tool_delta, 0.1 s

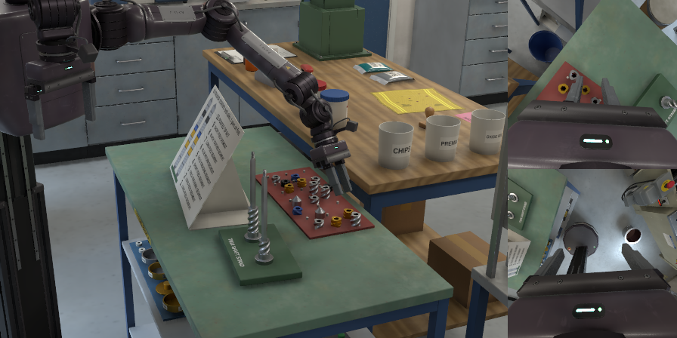R -342 455 1254, 0 100 0, -58 0 -82, 110. L 229 805 1714, 33 85 -42, -62 -14 -77, 34. Base. Camera 924, 0 40 92, 100 0 0

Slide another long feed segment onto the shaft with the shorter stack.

R500500500 L504478517501511513500 B500500500
